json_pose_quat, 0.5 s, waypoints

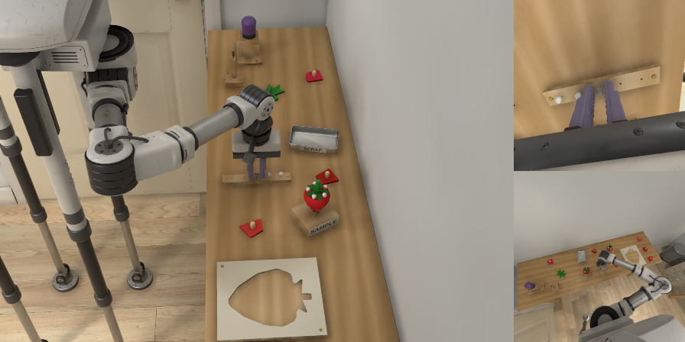R 578 -106 33, 0 0 -100, -100 -6 0, 16. Base. Camera 603 -1155 1133, -2 69 -72, 100 2 -1
{"arm": {"position": [0.578, -0.106, 0.033], "rotation": [0.000, -0.727, 0.687, 0.003], "gripper": 0.016}, "base": [0.000, 0.000, 0.000]}

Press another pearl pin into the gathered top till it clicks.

{"arm": {"position": [0.579, -0.106, 0.031], "gripper": 0.000}}
